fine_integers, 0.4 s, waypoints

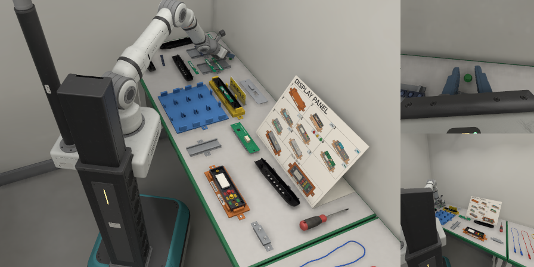R 781 -354 34, 56 -59 -59, -73 -68 0, 28. Base. Camera -923 -446 1127, 70 10 -70, 15 -99 0
78110,-35426,3404,23086,-10020,11830,2771,0,0,0

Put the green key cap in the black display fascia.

78194,-35514,2506,23075,-10005,11859,2771,2,0,-9
